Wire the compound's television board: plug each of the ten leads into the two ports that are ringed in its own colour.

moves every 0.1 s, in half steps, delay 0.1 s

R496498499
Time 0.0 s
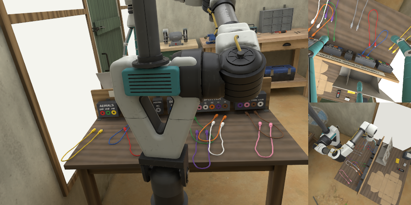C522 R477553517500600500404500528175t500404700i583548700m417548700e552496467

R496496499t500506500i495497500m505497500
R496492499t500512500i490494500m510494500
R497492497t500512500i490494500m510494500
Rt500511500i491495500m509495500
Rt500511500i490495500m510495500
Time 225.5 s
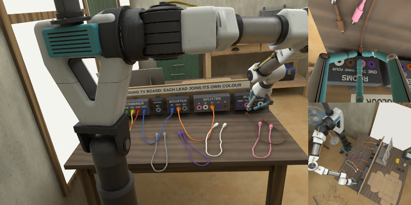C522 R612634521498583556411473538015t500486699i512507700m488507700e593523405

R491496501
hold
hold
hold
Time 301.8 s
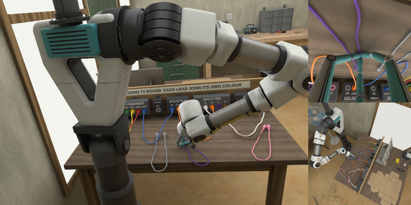C522 R515647474494582557410471532000t500496701i506505701m494504701e589547397

R442500506i494494499m507495499
R459500502t500508497i493494496m507495496
Rt500512495i488492494m512492494
Rt500517493i483489491m518489491
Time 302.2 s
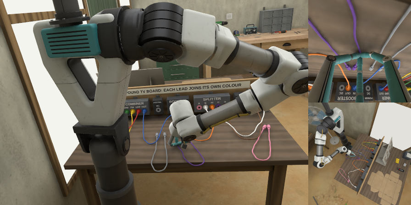C522 R507647475494582557410471532000t500496701i506504701m495504701e586551402

Rm517489492
hold
hold
hold
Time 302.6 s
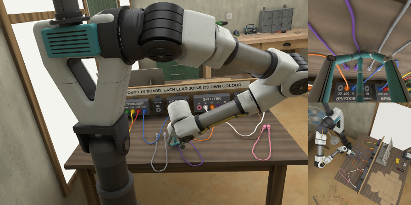C522 R506647475494582557410471532000t500497701i505505701m496504700e586551402

hold
hold
hold
hold
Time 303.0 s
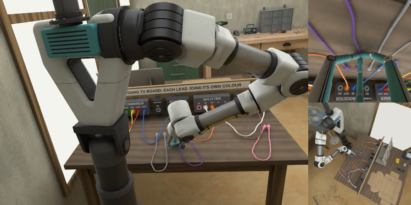C522 R506647475494582557410471532000t500497701i505505701m496504700e586551402

hold
hold
R498498499t500515494m516489492
R498496499t500507496i491493495m508494495
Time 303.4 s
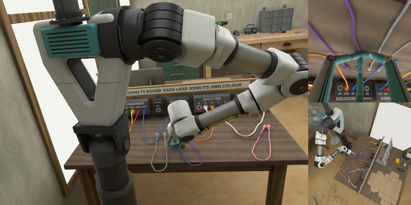C522 R506647475494582557410471532000t500497701i505505701m496504700e586551402

Rt500494498i503499498m496501498
R498492499t500486499i510504499m489505499
R498476499t500485500i511505500m489506500
R498460499501496498500t500497501i502501501m498501501
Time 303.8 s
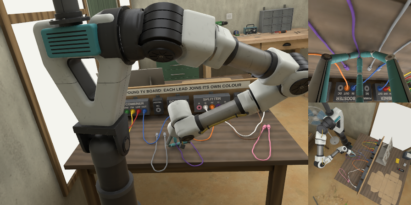C522 R506647475494582557410471532012t500487699i511506699m489506699e586551402

R499448502497484497500t500499500i502501500m498501500
R499444504491472495500t500498500i503502500m497502500
R502448507488462491500t500495500i504503500
R503454516485456490500e524426509
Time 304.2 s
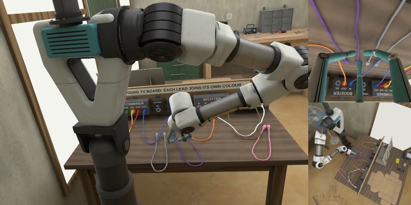C522 R506640475491583555407473525023t500482700i516509700m485509699e588547401

R507466528485452490500e520424522
R508476541485450490500
R512486549483450489500
R511490555483450489500e501448549
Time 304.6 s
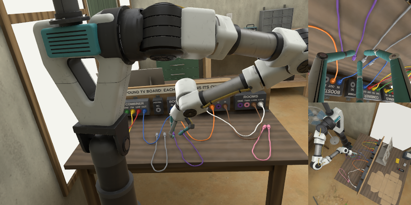C522 R507635479483588544402480502026t500480700i517510700m483510699e591536405

R511492557483450489500e496450558
R513494558483450489500e491458559
R511492557483448489500e487460563
R509494557483450489500e482456572
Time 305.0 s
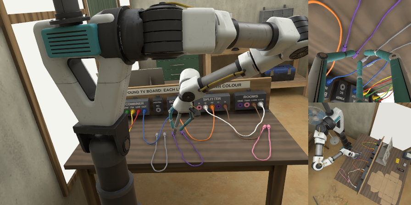C522 R509635487478593531404485478026t500480700i517510700m483510699e590529414

R508494552485454490500e476456576
R507494545486460491500e475454572
R505494534490468492500
R502494524493476495500
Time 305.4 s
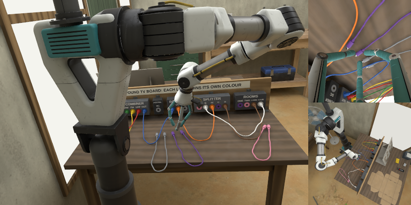C522 R511635495477596517412487455026t500480700i517510700m483510699e586521428

hold
R500496506
hold
R498498499
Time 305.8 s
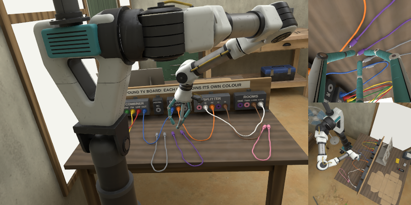C522 R511634497477596514415486450026t500480700i517510700m483510699e584519431

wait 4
R497500497
hold
hold
hold
R508510496499506497500
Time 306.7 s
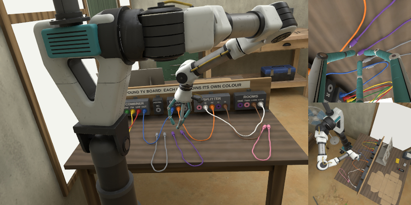C522 R511635496477596514415487449026t500480700i517510700m483510699e584519431

R516524497499510497500
R522546498
R523560502501506498500
R518562503e496550492
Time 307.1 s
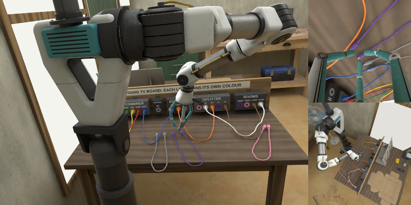C522 R514639496478597514413487453026t500480700i517510700m483510699e584522430

R514552503t500503500i497498500m502498500e497546490
R508534501t500506500i495497500m504497500
R504518500
R501508498t500506500i495497500m504498500
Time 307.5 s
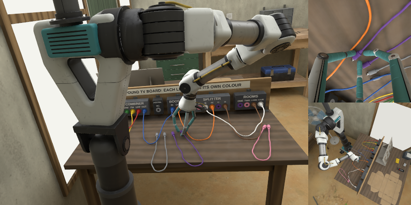C522 R516647497479597514412487454021t500483700i514509700m485509699e584527430

Rt500503499i496497499m504498499
Rt500511496i487491495m513492495
Rt500518493i478486490m522486490
R497504497t500520492i476484488m524485489
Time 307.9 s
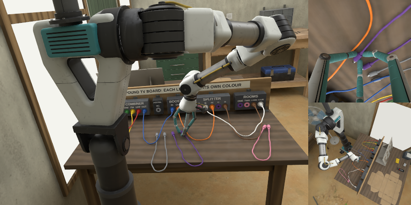C522 R517647497479597515412488454014t500486699i511508699m489508699e584528429

Ri478484489m519485491
hold
hold
R495484496
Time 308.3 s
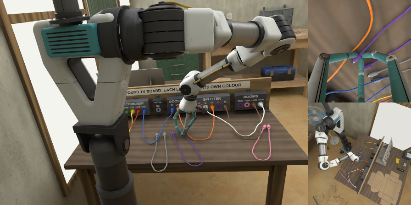C522 R517648497479597515412488454009t500487698i508508699m496508697e584528429

R493464495
R489434496500502500500t500517495i483487492m512487494
R487408495501506498500t500514496i486489494m508489496
R491384495501510496500
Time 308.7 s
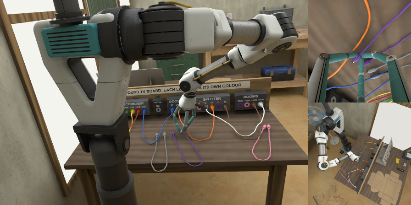C522 R516640497479597515412488455009t500487699i507508699m496508697e585525428

R503372497501512496500
R538390506501514496500e522444459
R577418518501516496500e523452451
R610452526501516496500e522466446
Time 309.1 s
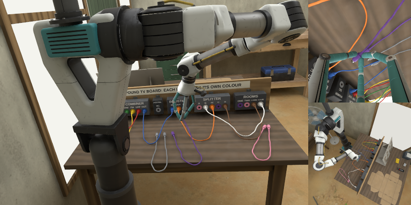C522 R520623498482597517408490461009t500486699i507508699m496507697e589517422

R629476531502516494500e519480447
R638490532502516494500e517486455
R639494532502516494500e512488462
R639496532502516494500
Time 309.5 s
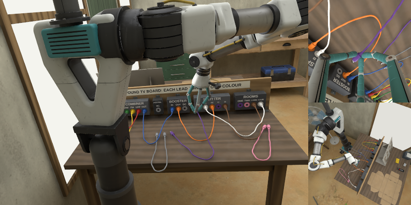C522 R541621503486597519405493469009t500486699i507508699m496507697e591513415

R639494532502516494500
R639498532502516494500
R641498533502516494500
R641498533502514494500
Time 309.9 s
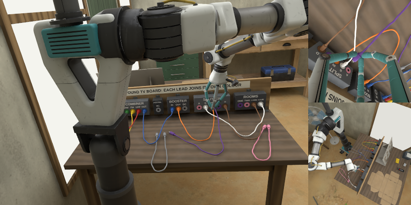C522 R561621508489597521403495476009t500486699i507508699m496507697e592513412

R639498532502516494500e499498504
R638510532502516494500e495504513
R629524531503516492500e492510527
R609548528503514492500e489524536
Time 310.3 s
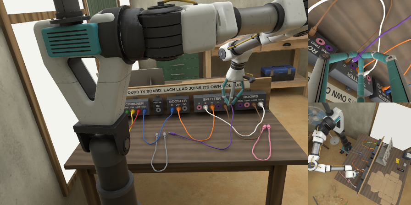C522 R583622513493597523401497484009t500486699i507508699m496507697e592513412

R586566521502514494500e486532538
R559566520e484534537
R539554521503508497500e485532541
R521534525
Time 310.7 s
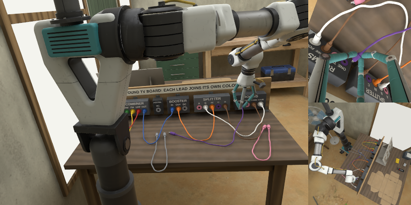C522 R597631517497597524400499490009t500486699i507508699m496507697e590517417

R510518525
R503504520501502498500
R500500511i489489494m510490495
hold
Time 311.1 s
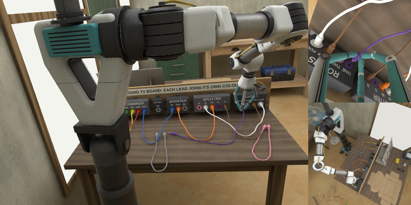C522 R600635521498597525400500492008t500486699i506507699m495507697e588519423

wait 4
R496494499
hold
hold
R496492500500498500500
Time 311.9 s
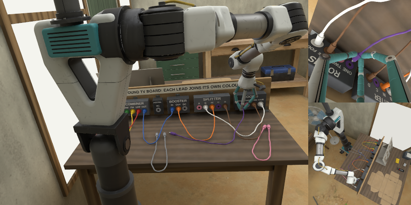C522 R600635522498597525400500492008t500486699i506507699m495507697e588519423

R495492502500496500500
R496490505i490488494
R497492509500496500500
R497492514
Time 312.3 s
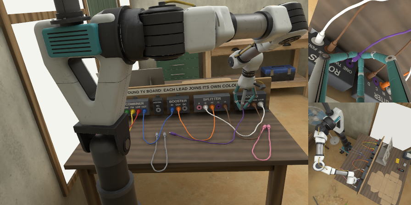C522 R599634522498597525400500491008t500486699i506507699m495507697e588519423

R498494516
R500494517505498498500
R499496515510498497500
R498496510513500499500
